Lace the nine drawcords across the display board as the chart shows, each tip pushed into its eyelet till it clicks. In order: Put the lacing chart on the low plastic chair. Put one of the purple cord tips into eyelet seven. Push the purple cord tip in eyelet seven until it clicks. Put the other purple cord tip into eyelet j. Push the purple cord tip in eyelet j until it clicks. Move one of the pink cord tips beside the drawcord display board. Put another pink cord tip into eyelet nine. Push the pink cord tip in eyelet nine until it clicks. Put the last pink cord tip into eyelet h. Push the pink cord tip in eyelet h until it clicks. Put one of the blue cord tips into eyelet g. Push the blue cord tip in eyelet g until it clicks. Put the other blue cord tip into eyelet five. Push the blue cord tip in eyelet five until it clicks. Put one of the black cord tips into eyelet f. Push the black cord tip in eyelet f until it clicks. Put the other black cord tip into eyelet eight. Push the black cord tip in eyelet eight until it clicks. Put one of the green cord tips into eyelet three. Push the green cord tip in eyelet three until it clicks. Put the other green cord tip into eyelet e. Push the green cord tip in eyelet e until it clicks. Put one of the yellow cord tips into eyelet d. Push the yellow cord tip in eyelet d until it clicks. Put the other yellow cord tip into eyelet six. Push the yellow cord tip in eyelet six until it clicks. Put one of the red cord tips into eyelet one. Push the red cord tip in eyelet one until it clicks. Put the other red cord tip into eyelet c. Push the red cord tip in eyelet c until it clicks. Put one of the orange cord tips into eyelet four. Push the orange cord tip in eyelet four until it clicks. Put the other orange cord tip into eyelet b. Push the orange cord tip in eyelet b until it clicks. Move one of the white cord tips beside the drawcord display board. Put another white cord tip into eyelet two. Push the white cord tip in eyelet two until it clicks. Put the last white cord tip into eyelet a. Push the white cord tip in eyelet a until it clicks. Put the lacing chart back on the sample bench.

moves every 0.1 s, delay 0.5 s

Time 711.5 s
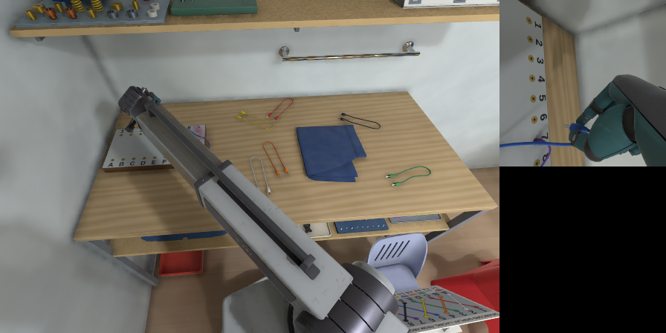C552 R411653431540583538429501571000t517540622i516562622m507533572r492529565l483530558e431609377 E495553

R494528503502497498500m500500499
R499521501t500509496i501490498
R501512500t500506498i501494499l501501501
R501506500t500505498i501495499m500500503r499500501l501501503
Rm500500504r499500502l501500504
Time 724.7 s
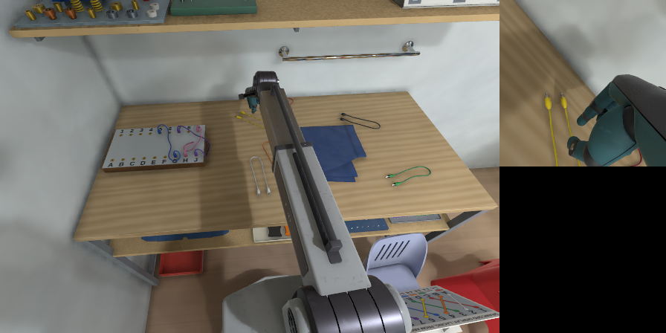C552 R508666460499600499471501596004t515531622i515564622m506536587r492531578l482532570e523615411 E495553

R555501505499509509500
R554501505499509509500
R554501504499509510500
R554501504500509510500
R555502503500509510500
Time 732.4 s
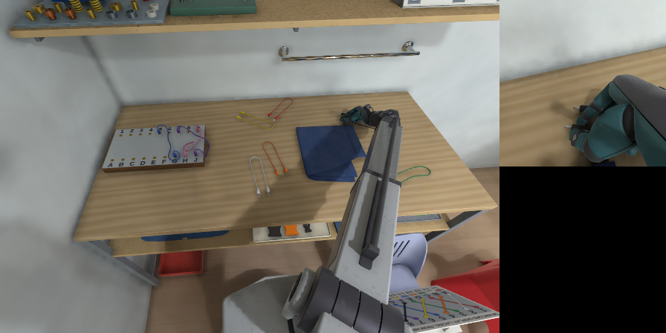C552 R611687467432569525537503593000t517541622i516563622m506534581r492529571l484530562e624649407 E495553

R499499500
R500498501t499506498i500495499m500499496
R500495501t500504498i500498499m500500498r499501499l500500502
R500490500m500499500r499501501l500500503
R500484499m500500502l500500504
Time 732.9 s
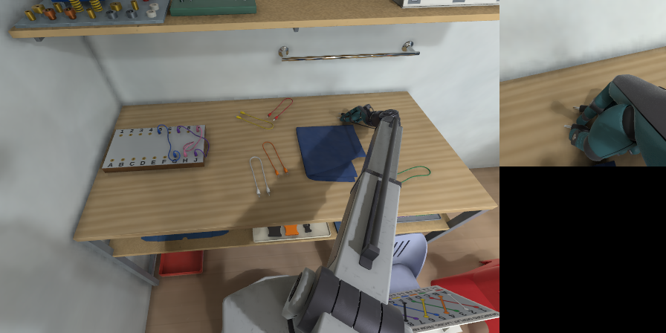C552 R611687467432569525537503593000t517541622i516563622m507534578r492528567l483531559e624649407 E495553

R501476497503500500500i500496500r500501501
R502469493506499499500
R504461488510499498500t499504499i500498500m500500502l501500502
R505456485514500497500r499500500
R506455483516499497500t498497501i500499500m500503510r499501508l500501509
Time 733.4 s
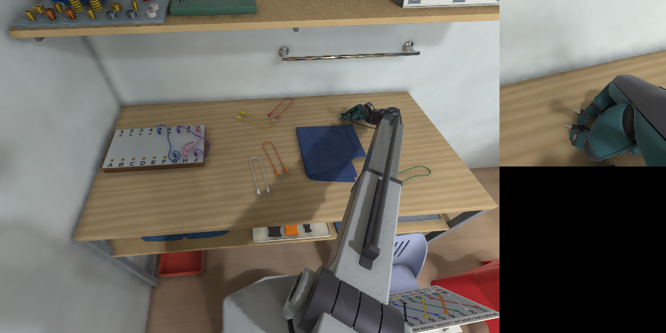C552 R611683467432569525537503593000t516541622i516564622m507533576r492529568l483531561e624645406 E495553

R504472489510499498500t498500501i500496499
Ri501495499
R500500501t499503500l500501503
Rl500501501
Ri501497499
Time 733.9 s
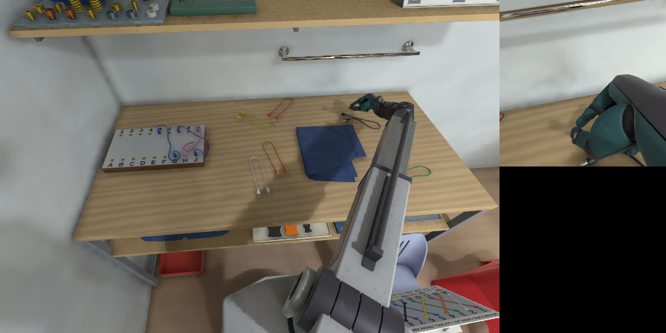C552 R614660460435565539536481591000t516542622i516560622m507534580r491530574l482531566e625632395 E495553

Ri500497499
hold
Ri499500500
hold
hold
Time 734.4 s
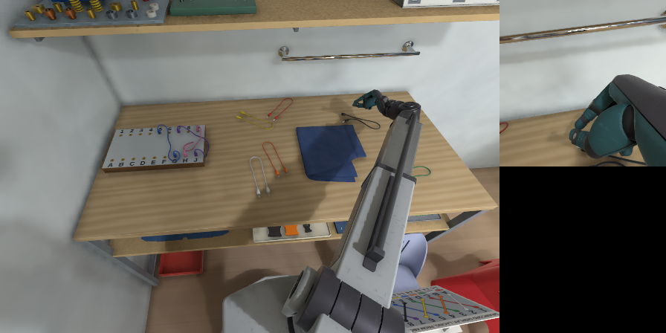C552 R614659460435565540536480591000t517542623i517556621m507536583r491531578l482532570e625631393 E495553

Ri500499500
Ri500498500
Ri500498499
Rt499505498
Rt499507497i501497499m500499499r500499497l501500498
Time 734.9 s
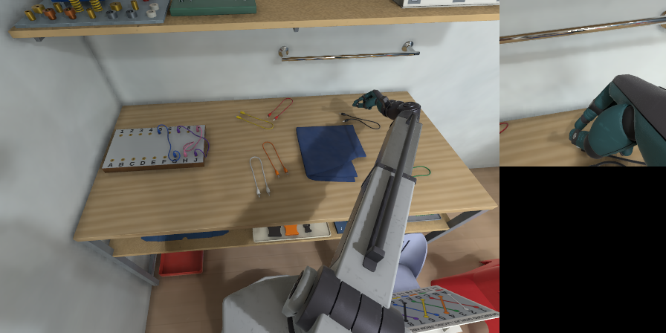C552 R614659460435565540536480591000t517541623i517555621m507536584r491531578l482532570e625631393 E495553

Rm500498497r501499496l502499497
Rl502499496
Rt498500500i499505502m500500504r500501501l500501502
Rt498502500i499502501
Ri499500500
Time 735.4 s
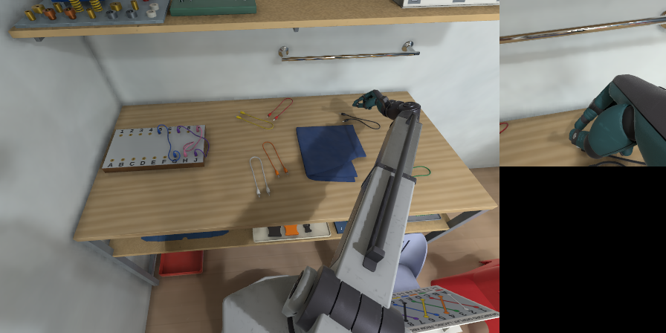C552 R614659460435565540536480591000t517542622i517554620m507536584r491531578l482532570e625631393 E495553

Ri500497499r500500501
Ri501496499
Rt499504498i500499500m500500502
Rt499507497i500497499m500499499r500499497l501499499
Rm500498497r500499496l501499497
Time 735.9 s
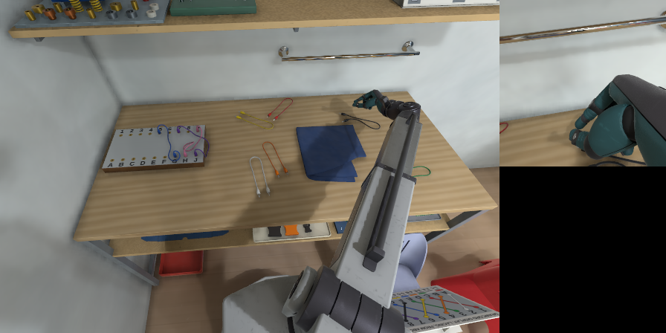C552 R614659460435565540536480591000t516541623i517557621m506536585r491532578l482532570e625631393 E495553

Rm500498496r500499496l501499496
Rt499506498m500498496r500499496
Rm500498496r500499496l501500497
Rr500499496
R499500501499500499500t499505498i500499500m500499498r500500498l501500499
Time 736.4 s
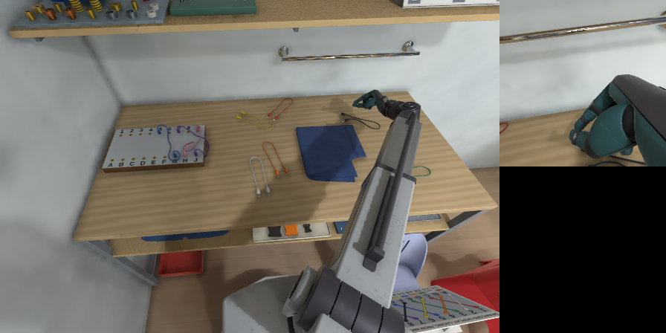C552 R614659460435565540536480591000t516542622i517554620m506536583r492531576l482532568e625631393 E495553

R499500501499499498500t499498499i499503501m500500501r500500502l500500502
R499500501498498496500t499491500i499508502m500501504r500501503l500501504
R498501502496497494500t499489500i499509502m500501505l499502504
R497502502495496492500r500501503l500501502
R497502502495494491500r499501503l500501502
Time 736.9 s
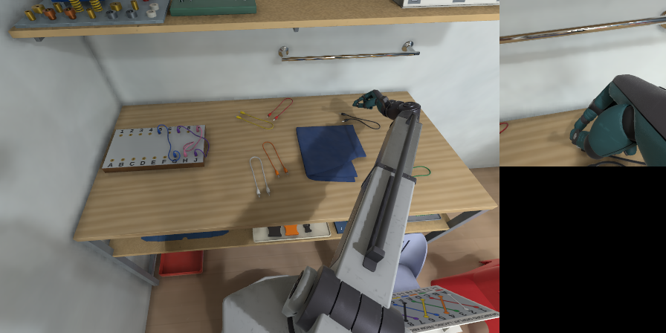C552 R614659460436566539535480591000t516542622i517554620m506535581r492530572l483531564e625631393 E495553

R497502503494493489500
R496502504493493487500
R496502504494493487500l500500501
R496503503495493487500
R496502502495493487500
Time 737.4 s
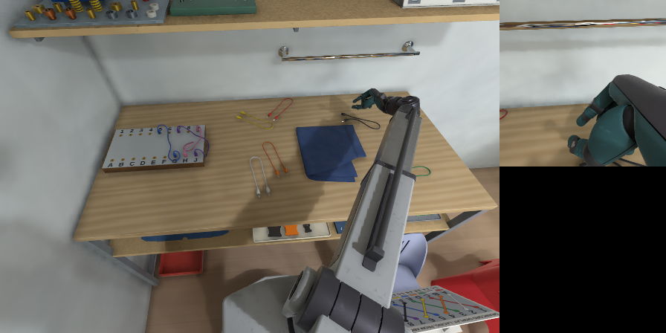C552 R613660460442575530527483595003t515531622i516564622m506536586r492531577l482532568e624627397 E495553

R495502503495492486500l500500501
R495503503496492486500
R495503503497492486500
R495503502497492486500l501500501
R495503502497492486500
